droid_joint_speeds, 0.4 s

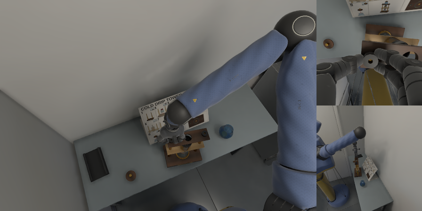R joints 126 33 -123 133 -61 14 -64, 553 -133 358, -1 0 -100, -35 -94 0, 18, tips 0 -21 175, 15 19 177, -15 20 177. Torso joints 877. Base. Camera 322 87 1342, 39 -25 -89, -56 -83 -1

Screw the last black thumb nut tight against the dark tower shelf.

[-0.04, 0.03, 0.06, 0.00, -0.07, 0.01, 1.76, 0.98, 0.000, -0.008, 0.003, 0.000, 0.003, 0.003, 0.000, 0.003, 0.003, -0.002, 0.000, 0.000, 0.000]
